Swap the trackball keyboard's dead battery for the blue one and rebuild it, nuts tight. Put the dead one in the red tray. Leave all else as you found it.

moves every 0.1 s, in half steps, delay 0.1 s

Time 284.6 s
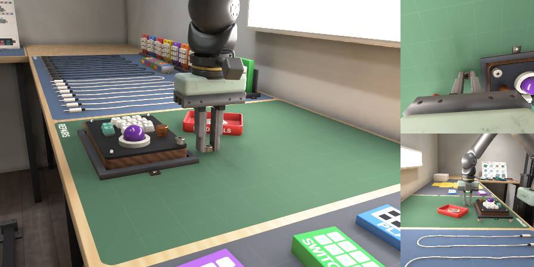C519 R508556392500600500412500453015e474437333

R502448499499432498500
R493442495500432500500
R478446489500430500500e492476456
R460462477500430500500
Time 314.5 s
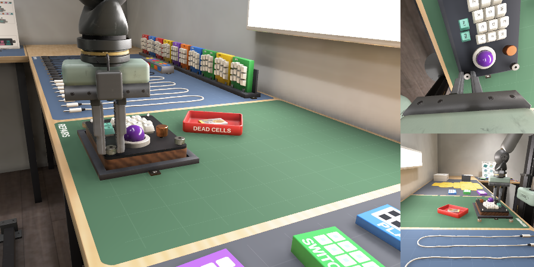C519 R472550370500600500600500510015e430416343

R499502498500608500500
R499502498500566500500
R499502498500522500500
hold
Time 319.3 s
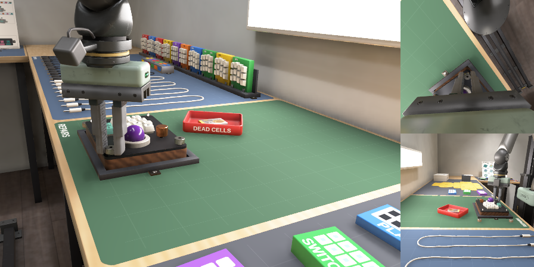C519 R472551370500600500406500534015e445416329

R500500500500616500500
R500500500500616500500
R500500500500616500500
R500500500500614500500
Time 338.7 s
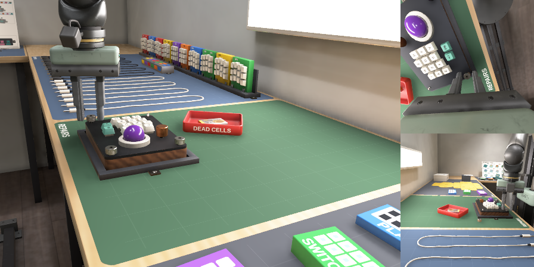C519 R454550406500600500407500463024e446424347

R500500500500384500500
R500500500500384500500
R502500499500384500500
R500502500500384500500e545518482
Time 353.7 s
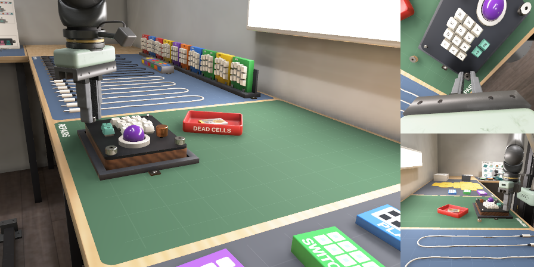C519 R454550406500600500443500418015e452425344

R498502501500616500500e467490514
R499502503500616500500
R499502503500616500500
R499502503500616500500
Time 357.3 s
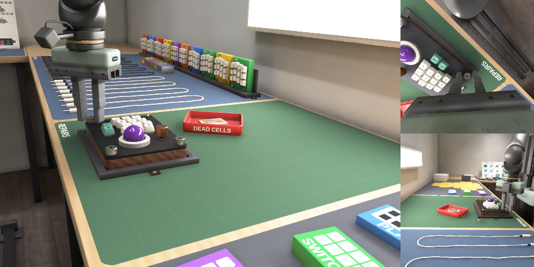C519 R454551406500600500400500507024e443423348

R498500501499386498500
R500500500499384498500
R500500500500384500500e545514482
R500500500498384501500
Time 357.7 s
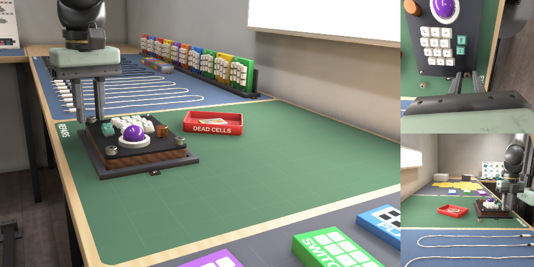C519 R454551406500600500432500427024e451425345

R502500499500384500500
R500500500500384500500
R500500500500384500500
R501500502500386500500e545524482
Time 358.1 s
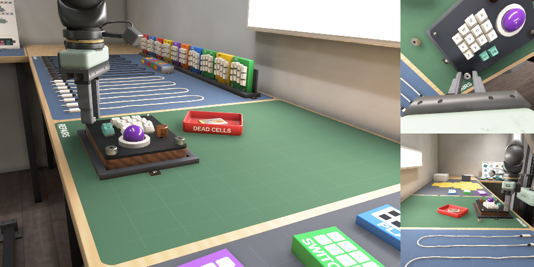C519 R454550406500600500516500401024e460429341

R500500500500384500500
R500500500500384500500
R500500500500392500500
R500502500500434500500
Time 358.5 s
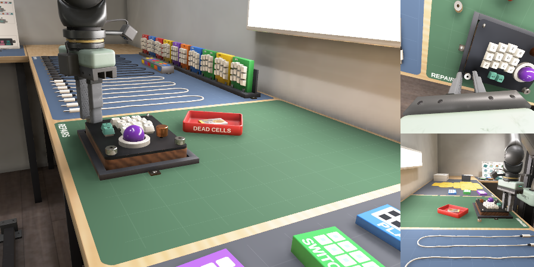C519 R454550406500600500586500448024e469434338

hold
R500500500500498500500
hold
R500500500500510500476
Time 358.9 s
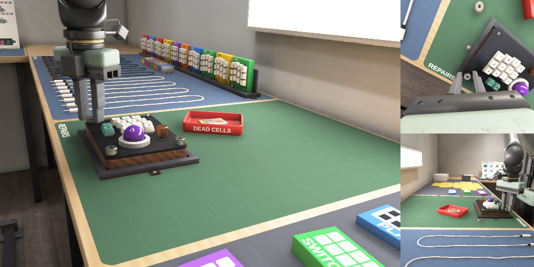C519 R454551406500600500590500457024e470435337

R498500501500550500500e487490505
R500500500500594500500
R498500501500612500500
R498500501500616500500
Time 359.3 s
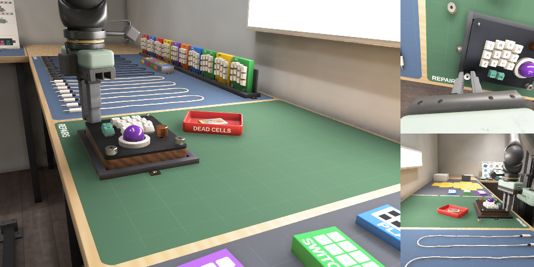C519 R454551406500600500550500413015e464431340

R498500501500616500500
R498500501500616500500
R498500501500616500500e463484516
R497500502500616500500
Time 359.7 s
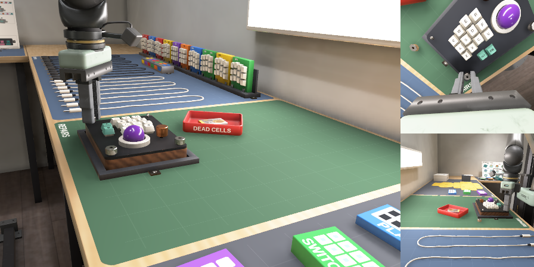C519 R454551406500600500463500407015e455426343

R498502501500616500500
R498502501500614500500
R499502503500616500500
R499502503500616500500
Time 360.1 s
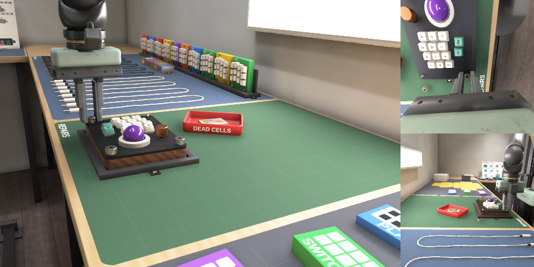C519 R454551406500600500404500471015e445424347

R499502503500616500500e469494515
R499502503500616500500
R499502503500616500500
R501502502500616500500
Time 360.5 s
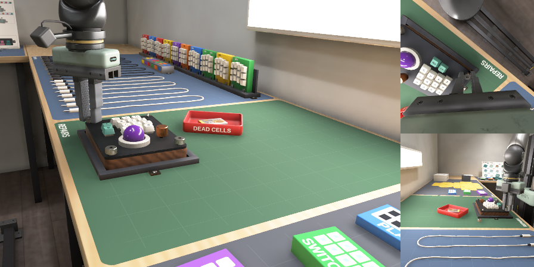C519 R454550406500600500418500557015e438422350

R501502502500616500500
R501502502500616500500
R503502501500616500500e469500515
R503502501499618498500
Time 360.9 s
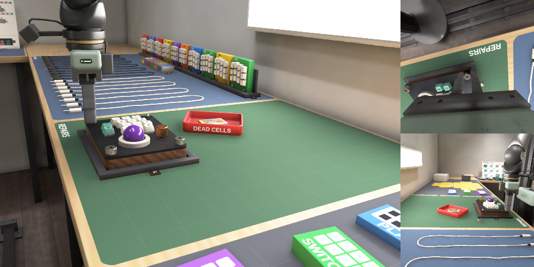C519 R454550406499600500492500600015e430422354

R502502499499618498500
R499502498500618500500e468502513
R499502498500618500500
R501502497500618500500
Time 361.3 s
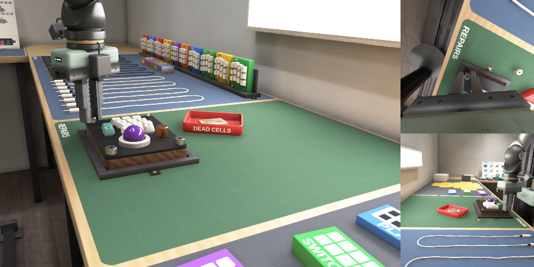C519 R454550406500600500574500568016e423422357

R499502498499618498500
R499502498500610500500e469506515
R497502499500568500500
R499502498498524501500
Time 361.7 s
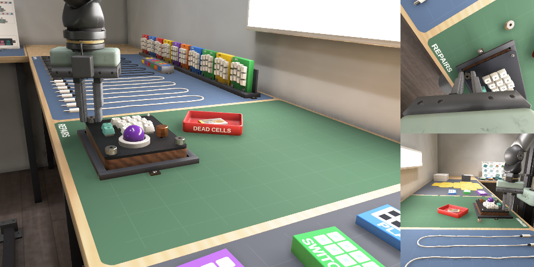C519 R454550406500600500600500501015e416423360

hold
R497502499500500500500
hold
R497502499500498500510
hold
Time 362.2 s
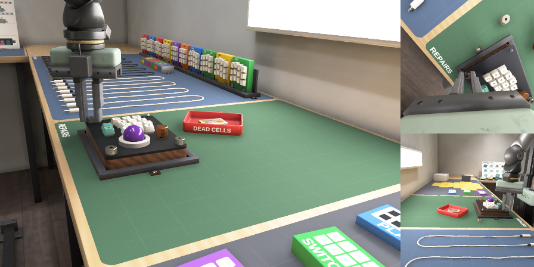C519 R454550406500600500600500499016e416424360

R500502500
hold
R501496502500492500500
R500484500500454500500
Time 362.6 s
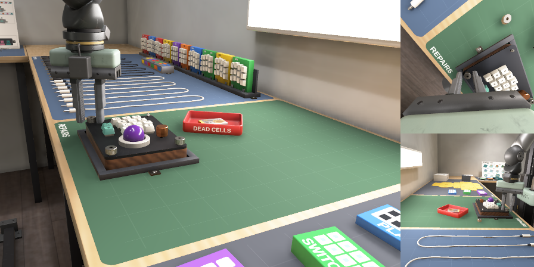C519 R454551406500600500600500500025e416424360

R503472501500412500500
R512476514500394500500
R524486530500390500500
R534494541500390500500
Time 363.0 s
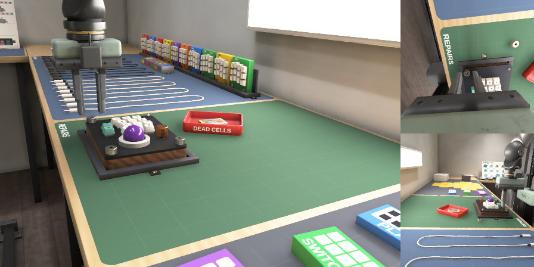C519 R456546408500600500579500562025e422422357

R539498545500390500500e556520510
R542500550500392500500
R542500550500392500500
R539500549500390500500
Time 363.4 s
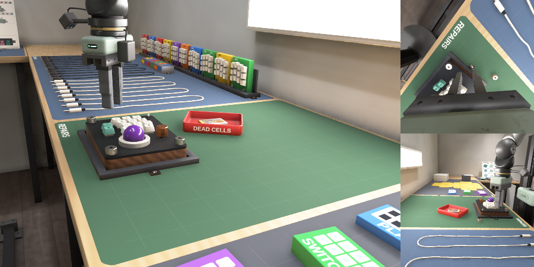C519 R464545419500600500506500600025e434427359

R542500550500392500500
R542502550500392500500
R538508548500392500500
R528520535500392500500e557540507
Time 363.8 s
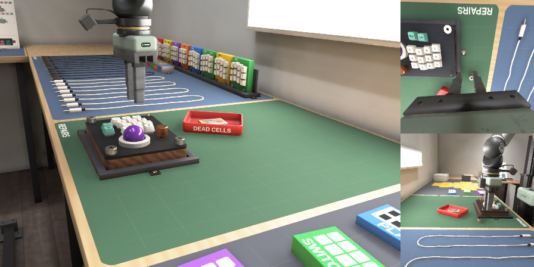C519 R473546430500600500429500571025e446435363

R519528522500398500500e550536504
R510520510500438500500
R502506503500480500500
hold
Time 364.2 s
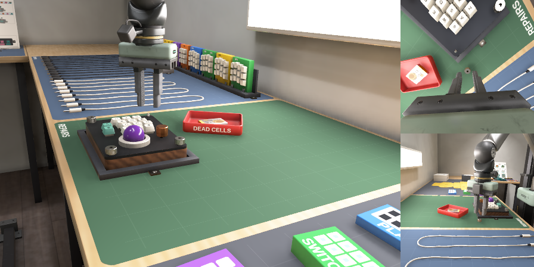C519 R477550434500600500402500519025e453440364

hold
R499518498500466500500
R500534500500432500500
R502532499500424500500
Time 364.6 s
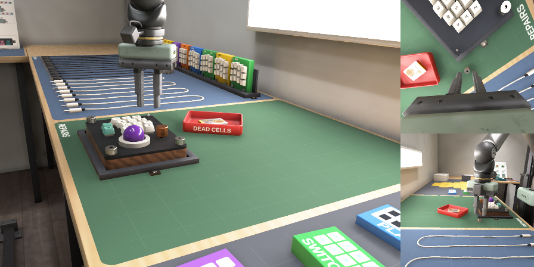C519 R477553434500600500400500500025e455442364

R500520500500422500500
R500514500500422500500
R501508502500428500500
R500504500500456500500
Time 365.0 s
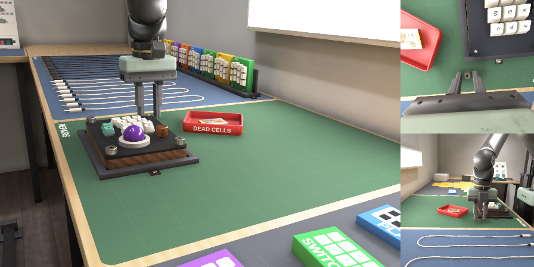C519 R477557434500600500417500444025e460446362

hold
hold
R498498501500500500500
hold
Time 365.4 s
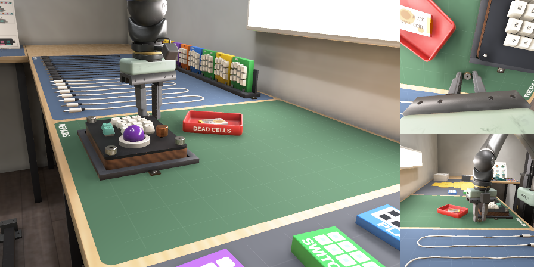C519 R477558434500600500425500434025e461446362

R500500500500500500475
hold
hold
hold
R500498500500492500500
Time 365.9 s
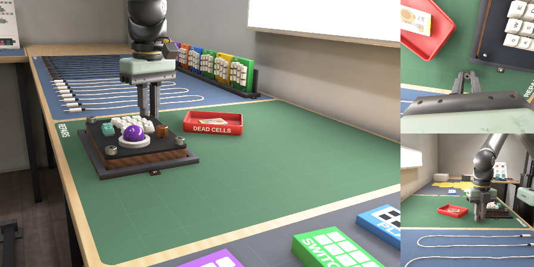C519 R477558434500600500425500434015e461446362

R500486500500454500500
R500474500500412500500e528500475
R501462497500402500500e531498469
R502456495500408500500
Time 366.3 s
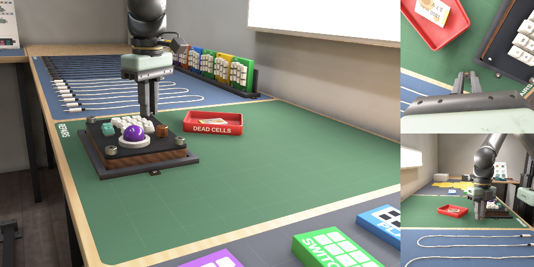C519 R477554434500600500461500408015e466446358

R501456481500410500500
R504462466500410500500
R506474453500410500500
R504484450500410500500
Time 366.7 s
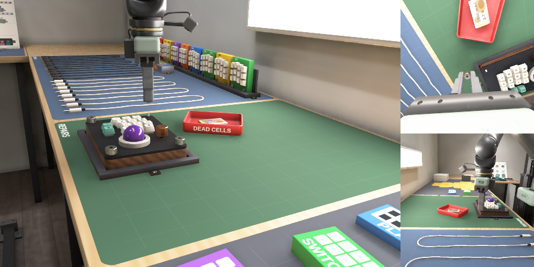C519 R477544428500600500530500405015e470441348

R503492452498410501500e529496449
R505494460498416501500e529502457
R503498477500450500500e516502475
R501500493500484500500
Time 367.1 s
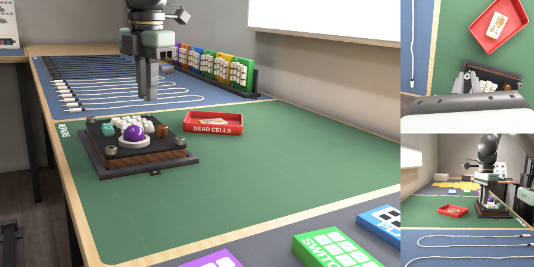C519 R479542419500600500581500441015e475441339

hold
R500500500
R498502501
R500514500
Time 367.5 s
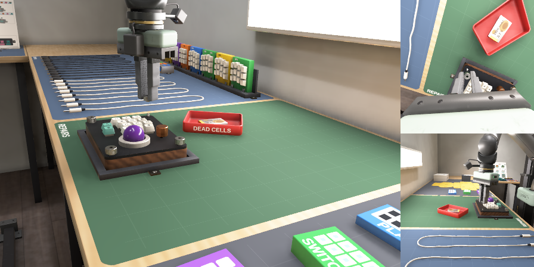C519 R478543418500600500582500443015e475441339

R499526498
R500524500
R500518500
R502514499
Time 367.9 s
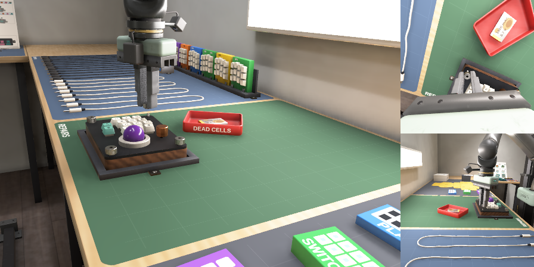C519 R478547418500600500582500443015e476443340

R500512500
R500508500
R500506500
R500504500
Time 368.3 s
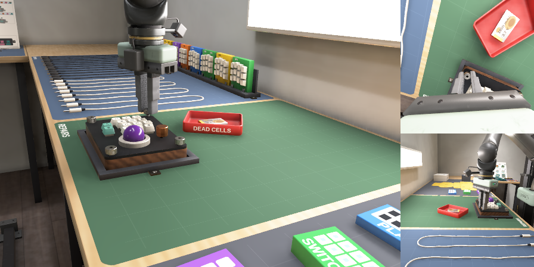C519 R479550418500600500582500443015e476444341

hold
hold
R499502498500550500500
R499502498500600500500
R499504498500614500500
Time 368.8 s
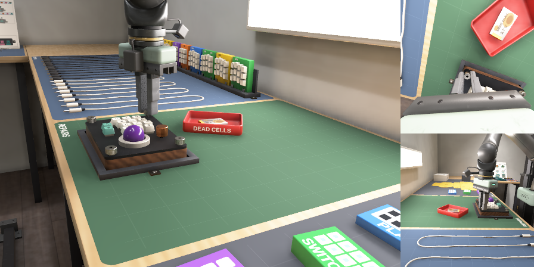C519 R479550418500600500565500424015e473441343

R499504498500616500500e470482519
R499504498500618500500
R500504500500618500500
R498504501500616500500
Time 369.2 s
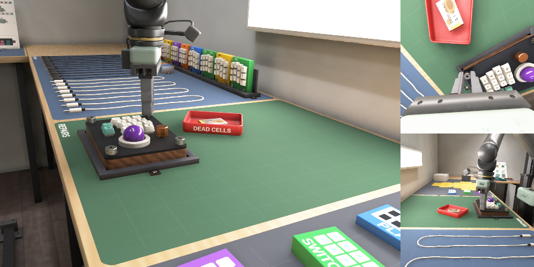C519 R479550418500600500481500402015e465437347

R500504500501616502500
R500504500501618502500
R500504500500618500500
R500504500500616500500e470492519
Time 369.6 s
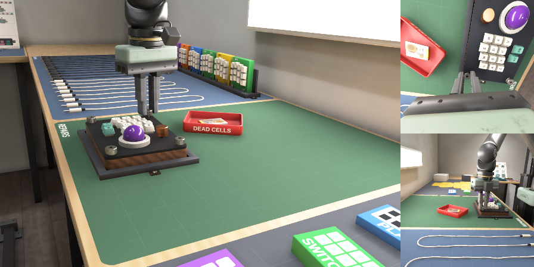C519 R479550418500600500411500454015e457433352

R500504500500618500500
R500504500500618500500
R500504500500616500500
R500504500500616500500
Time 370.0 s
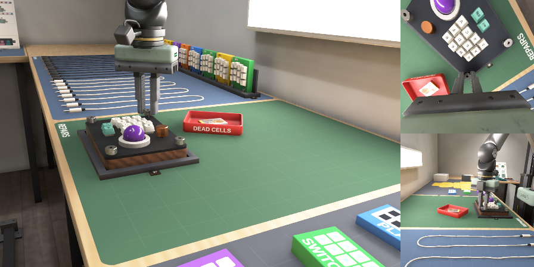C519 R479550418500600500409500540015e449432356

R500504500500618500500
R501504497500618500500e471500518
R501504497500618500500
R501504497500616500500
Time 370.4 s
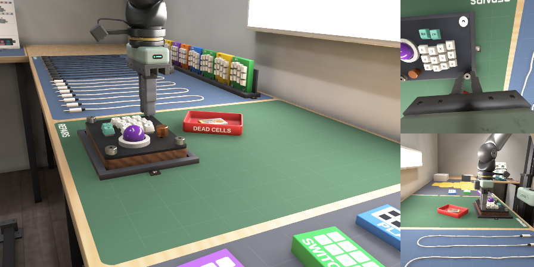C519 R479550418500600500475500597015e442431361

R501504497500616500500
R501504497500618500500
R501506497500618500500
R500506496500618500500e470506521
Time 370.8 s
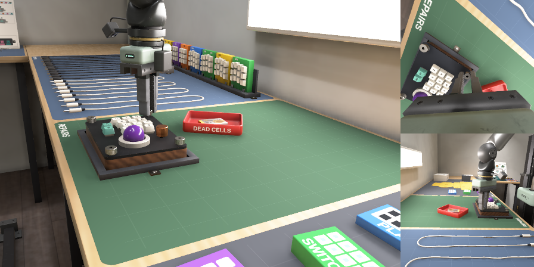C519 R479550419500600500560500580015e434432366

R500506496499616498500
R500506496499616498500
R500506496500610500500
R500506496498568501500
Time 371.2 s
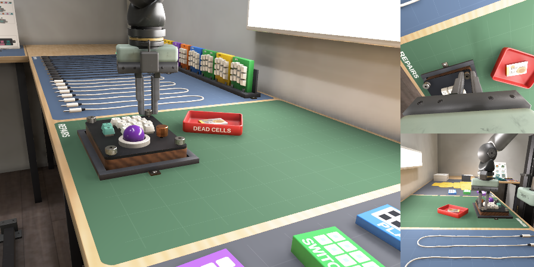C519 R479549419500600501600500504015e427434370

hold
R500506496497504499500
hold
hold
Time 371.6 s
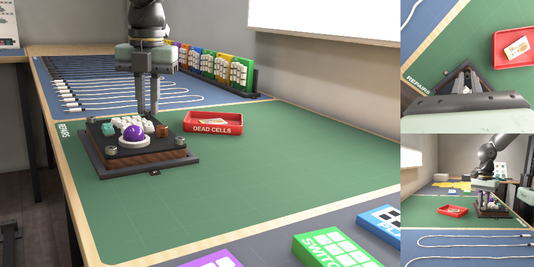C519 R479549419500600501599500484015e426435371

R498504497498450501510
R498502497498400501509e536490478
R501502497500384500500
R500500500500382500500
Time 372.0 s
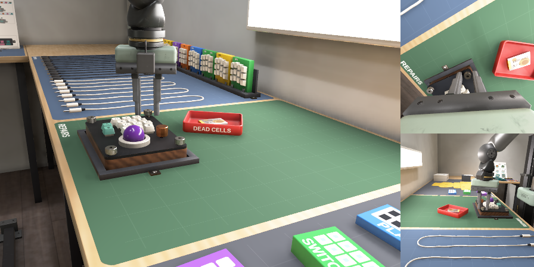C519 R479550418500600500595500532024e432433367

R499498503500384500500
R501498502500384500500
R502500499500384500500
R500500500500384500500
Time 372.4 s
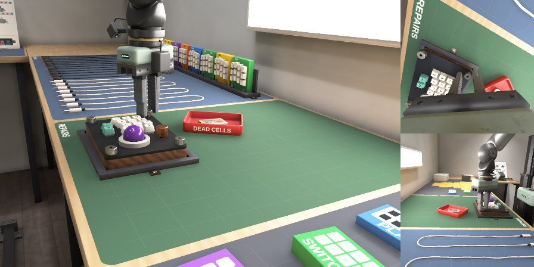C519 R479550418500600500533500594024e439432363

R500500500500384500500e537498477
R500500500500384500500
R500500500500384500500
R498500501498384501500
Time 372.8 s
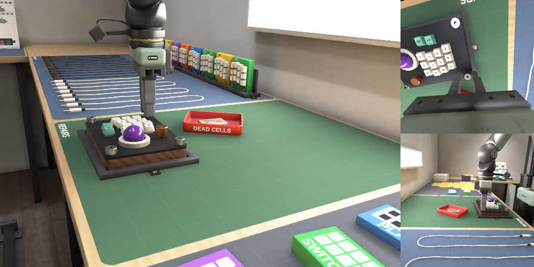C519 R479550418500600500447500585024e446431358

R500500500498386501500
R500500500500386500500e538506479
R500500500500384500500
R502500499500384500500
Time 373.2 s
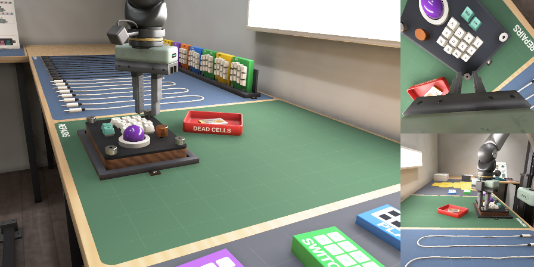C519 R478550418500600500401500511024e454433353

R500500500500384500500
R500500500500384500500
R500502500500386500500
R500500500500384500500e540518478
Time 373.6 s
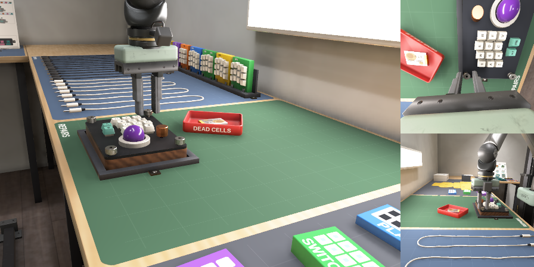C519 R479550418500600500429500429024e462435349

R500500500500384500500
R503500501500384500500
R500500500500384500500
R500500500500384500500
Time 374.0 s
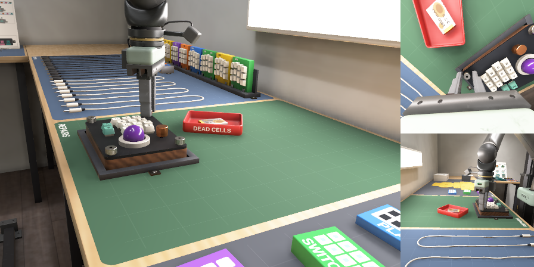C519 R479550418500600500512500401024e470439344

R500500500500384500500e537526480
R500500500500392500500
R500500500500434500500
hold
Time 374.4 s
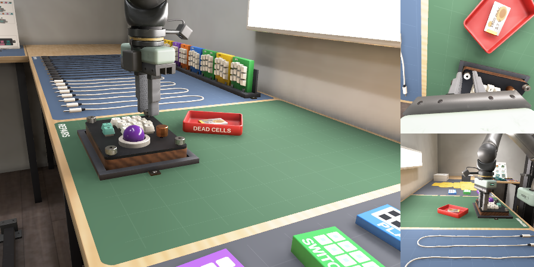C519 R479550418500600500580500441024e476444341

hold
hold
R500502500500550500476
R500502500500600500500
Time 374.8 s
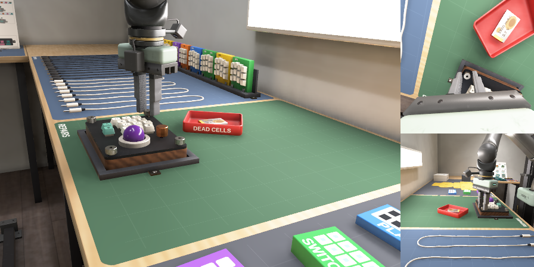C519 R479550418500600500579500439024e475443342

R500500500500614500500e470476517
R500500500500616500500
R499500498500616500500
R499500498500616500500
